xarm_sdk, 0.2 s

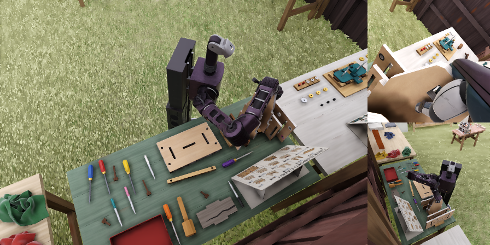R 381 -40 335, 0 0 -100, 57 82 0, 5, tips 14 27 104, 18 47 106, 1 43 104, -11 40 103, -23 41 92. Base. Camera 170 -852 1300, -14 48 -87, 95 31 1
arm.set_servo_cartesian([380.9, -39.6, 335.4, -180.0, 0.1, 145.5])
arm.set_gripper_position(56)
arm.move_thumb(14.0, 26.9, 104.3)
arm.move_index(17.9, 46.6, 106.2)
arm.move_middle(1.1, 43.2, 104.2)
arm.move_ring(-10.8, 40.3, 102.5)
arm.move_little(-23.4, 41.2, 92.0)
base.move(0.0, 0.0, 0.0)

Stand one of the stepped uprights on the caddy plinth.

arm.set_servo_cartesian([380.8, -38.6, 352.1, -180.0, 0.2, 145.5])
arm.set_gripper_position(0)
arm.move_thumb(15.3, 63.1, 85.3)
arm.move_index(15.5, 22.7, 94.0)
arm.move_middle(4.0, 35.3, 99.7)
arm.move_ring(-9.5, 35.1, 100.0)
arm.move_little(-23.1, 42.0, 92.0)
base.move(0.1, 0.1, 0.0)
